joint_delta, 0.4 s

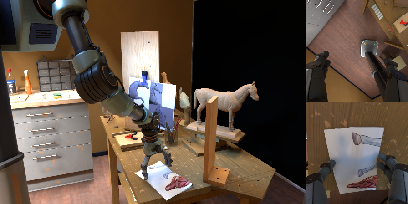R joints -27 33 84 29 -49 28, 266 -468 817, 16 -9 -98, 86 -47 18, 104, tips 0 -62 146, 12 59 147, -12 59 147. L joints 14 125 137 -55 76 -51, 314 326 1377, 0 0 -100, 0 -100 0, 126, tips 0 75 145, 12 -74 147, -12 -74 147. Torso joints 939. Camera -561 -846 1353, 87 42 -25, 43 -90 -1

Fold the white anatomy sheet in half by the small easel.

R496485486476540504498t500502500i500499499m500501500 L498503500502497498500
